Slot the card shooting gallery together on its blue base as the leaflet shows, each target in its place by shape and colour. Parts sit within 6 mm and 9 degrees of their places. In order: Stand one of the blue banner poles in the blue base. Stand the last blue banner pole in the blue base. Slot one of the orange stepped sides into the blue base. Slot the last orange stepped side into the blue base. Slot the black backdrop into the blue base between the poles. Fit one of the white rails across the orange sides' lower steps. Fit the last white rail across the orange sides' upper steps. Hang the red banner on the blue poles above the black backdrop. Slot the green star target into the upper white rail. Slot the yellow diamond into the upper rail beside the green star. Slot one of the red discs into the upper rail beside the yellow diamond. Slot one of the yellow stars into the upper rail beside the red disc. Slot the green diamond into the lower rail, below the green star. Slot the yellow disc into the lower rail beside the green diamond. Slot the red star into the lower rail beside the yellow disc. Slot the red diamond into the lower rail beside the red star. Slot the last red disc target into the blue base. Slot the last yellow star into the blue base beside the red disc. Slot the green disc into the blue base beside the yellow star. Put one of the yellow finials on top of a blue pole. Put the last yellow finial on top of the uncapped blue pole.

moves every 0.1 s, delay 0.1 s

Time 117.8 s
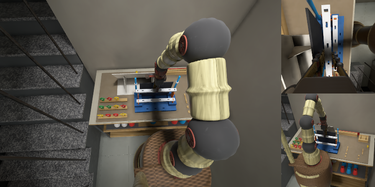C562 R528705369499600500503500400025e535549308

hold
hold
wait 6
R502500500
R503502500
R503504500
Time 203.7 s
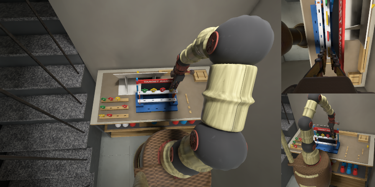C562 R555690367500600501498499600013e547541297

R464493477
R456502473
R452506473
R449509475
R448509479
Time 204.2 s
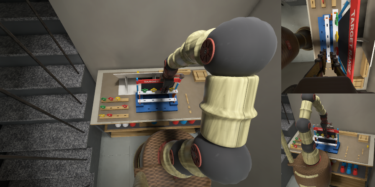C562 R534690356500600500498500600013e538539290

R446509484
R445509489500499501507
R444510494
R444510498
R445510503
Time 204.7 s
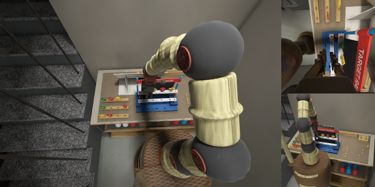C562 R506696352501600500497500600016e526541292

R445509506
R445509509
R445509510
R445509510
R445509510
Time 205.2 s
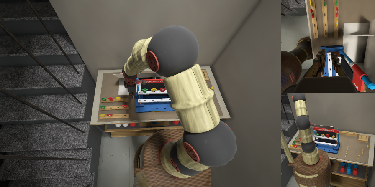C562 R478701356501600500497500600020e512549300

R445509511
R445509511
R445509511
R445509510
R445508510
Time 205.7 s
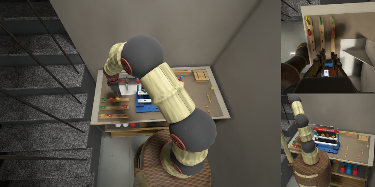C562 R451706362501600500497500600020e496559306

R445509510
R445510511
R448512510
R456519509
R466527506
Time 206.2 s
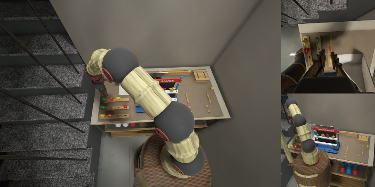C562 R425713367501600500497500600020e481573311

R480532504
R490531502
R498523501
R500514500
R501505499
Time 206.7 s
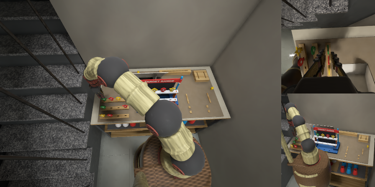C562 R419726368500600500497500600020e475584314

R502502498
hold
hold
hold
R501502500
R501508499
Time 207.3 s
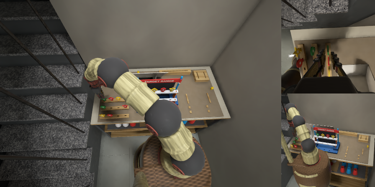C562 R419728368500600500497500600020e475585315

R501516499
R500520499
R500522499
R501521499500500500480
R501516499
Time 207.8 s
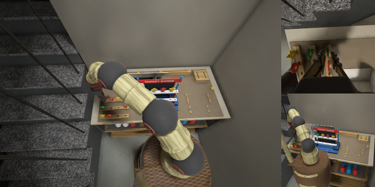C562 R419739368501600500497500600020e472593317

R501509500
R501503499
hold
hold
hold
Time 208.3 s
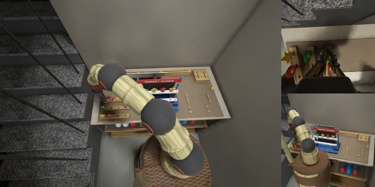C562 R419742368500600500497500600006e472595318

hold
hold
hold
hold
hold
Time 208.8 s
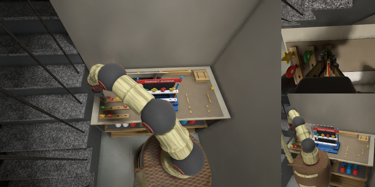C562 R419742368500600500497500600005e472595318

R502497499
hold
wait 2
R501493499
R502485499
R504472498
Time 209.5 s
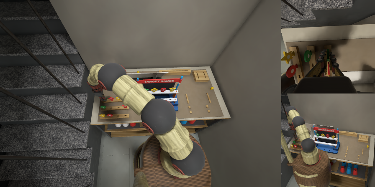C562 R419740368500600500497500600005e473593317

R507463497
R515459493
R526462489
R539470484
R548477481
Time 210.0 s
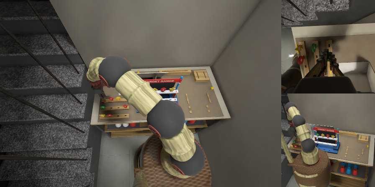C562 R426723365500600501497499600005e481576312

R553482480
R553483482
R554483484
R554483486
R556484490
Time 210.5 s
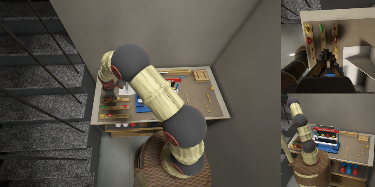C562 R451715356499600500497500600005e496560305

R556484493
R557484496
R556483499
R556483502
R556483505
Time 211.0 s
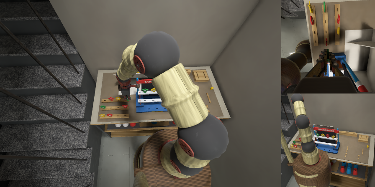C562 R478707354499600500497500600005e512550301

R555485506
R551489507
R543500506500500499500
R533511506
R521522503
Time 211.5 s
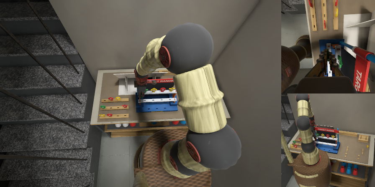C562 R502703357499600500497500600005e523547301

R511527502
R505523501
R503515499
R502505498
hold
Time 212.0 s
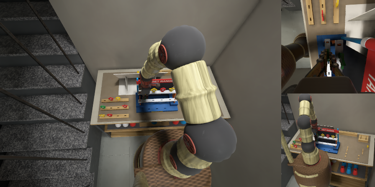C562 R506714357500600500497500600005e523553307

hold
hold
hold
hold
hold
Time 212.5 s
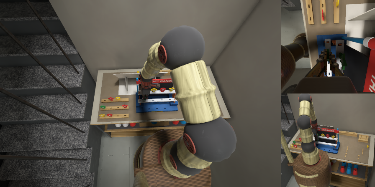C562 R506714357500600500497500600005e523553307

R501499500
hold
hold
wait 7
R501500498
R502502498
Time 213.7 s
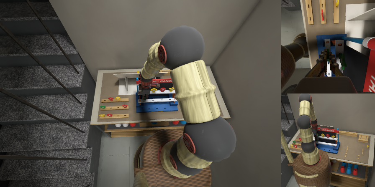C562 R506714357500600500497500600005e523553308

R502504498
R502504499
R501504499
R501504499
R501504499
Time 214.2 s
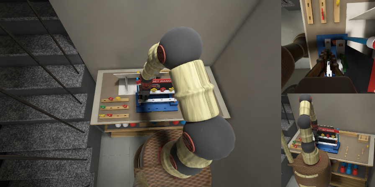C562 R506717357500600500497500600005e522555309

R501505499
R501505499
R501505499
R501504499
R501504499
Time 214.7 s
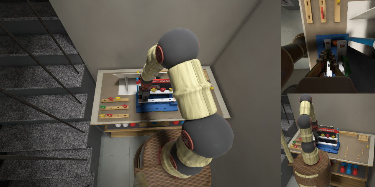C562 R507720357500600500497500600005e522557311

hold
R501498499
hold
hold
hold
hold
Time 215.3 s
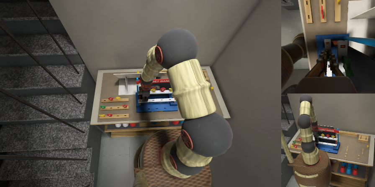C562 R507721357500600500497500600005e521557311

hold
R501499500500500500510
R501499500500500500507
hold
hold
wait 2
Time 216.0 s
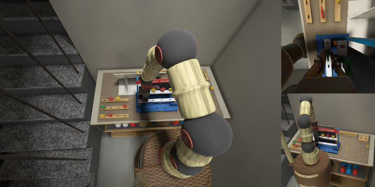C562 R507721357500600500497500600013e521557312

hold
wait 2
R501493499
R501485499
R500474499
R500467498
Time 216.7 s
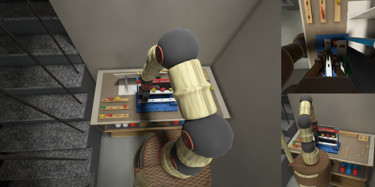C562 R507717357500600500497500600013e523554308

R496469496
R491477493
R482489490
R472499489
R461505492
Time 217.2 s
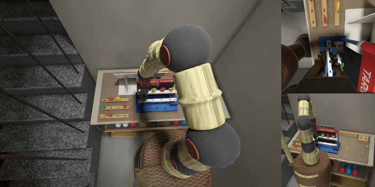C562 R501707355500600500497500600013e520549302

R452508496500500500507
R448508503
R448509509
R449508516
R450509519
